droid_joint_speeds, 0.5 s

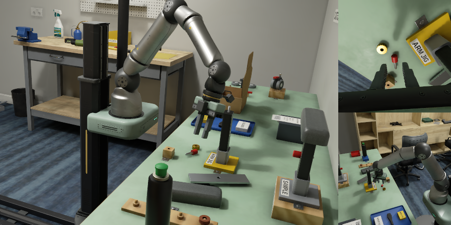R joints -2 28 -35 104 0 52 93, 462 -264 77, -13 -23 -96, 85 -53 1, 31. Torso joints 426. Base. Camera 705 -1361 520, -30 90 -32, 94 34 7

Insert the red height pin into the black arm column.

[0.02, 0.04, 0.01, 0.02, 0.01, -0.04, -0.03, 0.72, 0.000, 0.000, 0.000, 0.000]
